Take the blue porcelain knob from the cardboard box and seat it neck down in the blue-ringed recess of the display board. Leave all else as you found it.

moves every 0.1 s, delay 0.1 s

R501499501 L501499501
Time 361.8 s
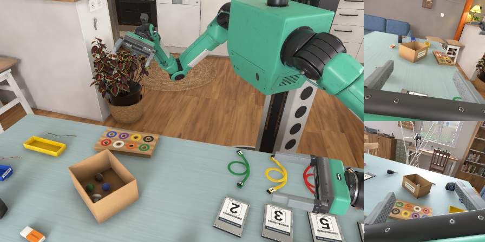C535 R454583467487508401409461509110e492644579 L549601348406507533533499594110e670624386

R501497501 L501496501
R500490502e500491500 L500490501e500491499
R500482502e501483500 L500482502e500482499
R501476502e499477499 L501475502e500477499
R501474501e497477499 L501473501e499478498
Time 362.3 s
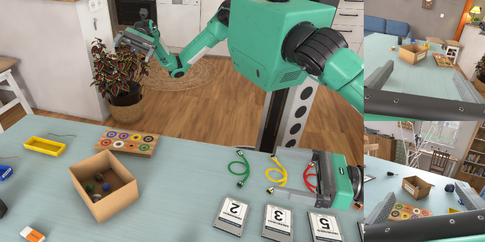C535 R454577467487508401408461509110e492640579 L548595348406507533533499594110e670620386

R500476501e498478499 L500476501e499479498
R500479501e500480500 L500479501e500479499
R501479501e500480500 L501478502e500479500
R501480502e501481500 L501480502e500480500
R501486502e505484501 L501486502e500482502
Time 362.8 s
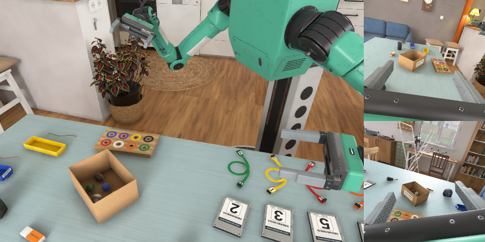C535 R454564467487508401409461509110e491626579 L549582348406507533533499594110e670606385

Re504492501
hold
hold
hold
hold
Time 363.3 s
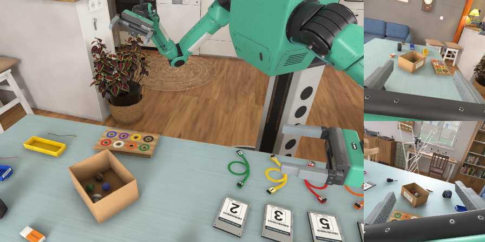C535 R454563467487508401408461509110e492624579 L548581348406507533533499594110e670604386

L492500503494500502500
L482502504486501504500
R500499501 L471505507477502506500
L462508509470502507500
L457509510467502508500
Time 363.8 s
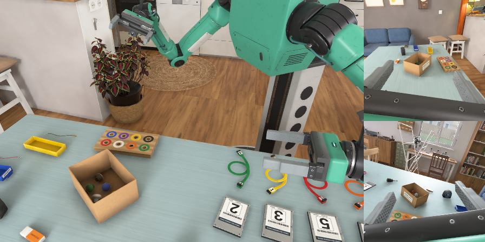C535 R454563467487508401408461509110e492624579 L539583350406509533534525591110e666606383

L455509510464503508500
L456509510463504507500e472497475
L458509510463504506496e474493475
L460509510463505506500e474491475
L461509510463506505500e473487474
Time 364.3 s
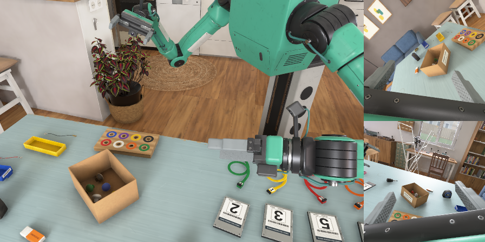C535 R454563467487508401408461509110e492624579 L512589355407519530532584545106e648606368

L462509510462506503500e472483473
L464509510463507502494e472480474
L466509510463508501500
L467509509463509500496
L469509509463510499500
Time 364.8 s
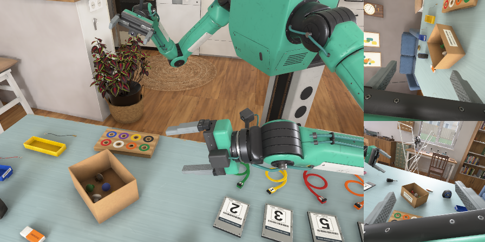C535 R454563467487508401409461509110e492624579 L492595359410536524530592476096e632596354

L471508509464511498496
L472508509464512497500
L473508508464513495495
L475507509466514494500
L476506509466515493495
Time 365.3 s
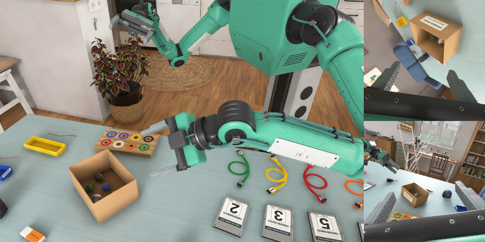C535 R454563467487508401408461509110e492624579 L478600362417554515524558422087e616594349

L477507508467516492500
L478506508468517491494
L479506508469518490500
L480506508470518489494
L481506508471519487500
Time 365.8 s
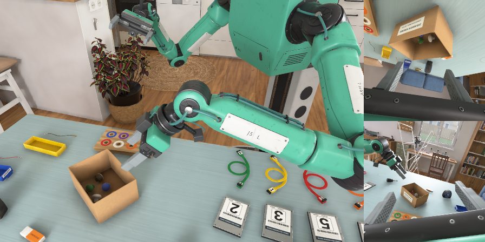C535 R454563467487508401408461509110e492624579 L465604366431572501499500400070e593593349

L482505508471520486494
L484504507474519486500
L487504506477517486500
L490503505483514489500
L494501503489509492500
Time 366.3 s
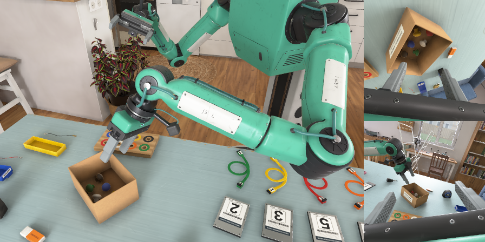C535 R454563467487508401408461509110e492624579 L456607369449584483460460418064e571587352

L498500501494504496500
L500499501498501499497
L501499501500500500497
hold
hold
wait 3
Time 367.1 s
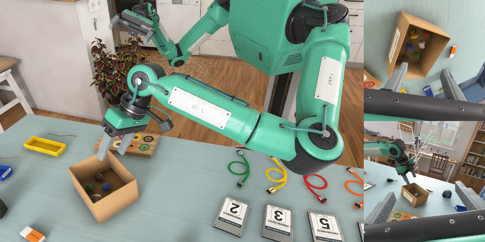C535 R454563467487508401408461509110e492624579 L454607370453586480453456423061e566585353

L502498501
hold
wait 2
L499502501501502498486
L498507501503505495471
L495512502505507493500
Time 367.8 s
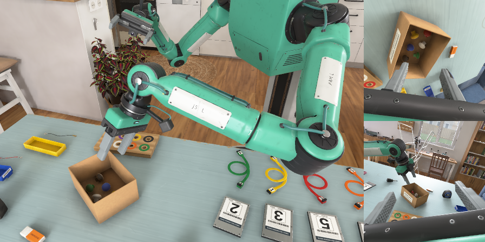C535 R454563467487508401408461509110e492624579 L455608370454587481452457424048e566585353

L493517502506509490500
L493520502507511489500
L493520502508512489500
L492520502508512490500
L492520503508512490500
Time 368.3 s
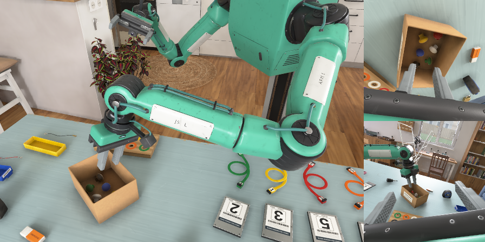C535 R454563467487508401408461509110e492624579 L451618370469595500432477430032e558586357

L493522503509512491500
L494522502509511492500
L496520501506507495500
L498516501503504498500
L500509501501502499500
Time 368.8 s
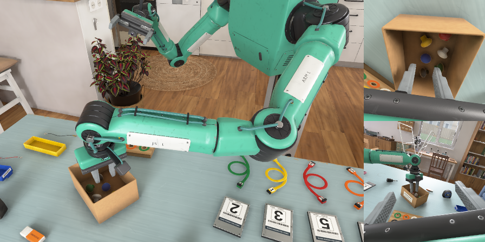C535 R454563467487508401408461509110e492624579 L446630371486597519417499444032e548587364

L501502501
hold
hold
L501489500
L501479500500500500503
